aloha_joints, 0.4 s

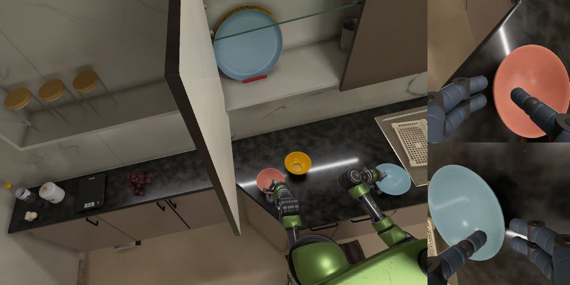R joints -19 2 102 -70 -104 -99, 482 -256 92, 8 -46 -88, -15 87 -47, 26, tips 0 -22 145, 12 21 147, -12 21 147. L joints -4 -13 120 -7 -46 160, 525 243 103, 40 31 -86, 90 -33 30, 26, tips 0 22 146, 12 -21 147, -12 -21 147. Torso joints 702. Base. Camera -32 356 1474, 56 8 -83, -12 -98 -18
[-0.077, -0.224, 2.097, -0.125, -0.799, 2.798, 0.21, 0.000, 0.022, 0.146, 0.012, -0.021, 0.147, -0.012, -0.021, 0.147, -0.332, 0.039, 1.777, -1.224, -1.811, -1.736, 0.20, 0.000, -0.022, 0.145, 0.012, 0.021, 0.147, -0.012, 0.021, 0.147, 0.702, 0.000, 0.000, 0.000]

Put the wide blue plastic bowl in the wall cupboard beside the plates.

[-0.077, -0.224, 2.097, -0.124, -0.799, 2.798, 0.21, 0.000, 0.022, 0.146, 0.012, -0.021, 0.147, -0.012, -0.021, 0.147, -0.305, 0.026, 1.688, -1.200, -1.751, -1.648, 0.21, 0.000, -0.023, 0.145, 0.012, 0.022, 0.147, -0.012, 0.021, 0.147, 0.702, 0.000, 0.000, 0.000]
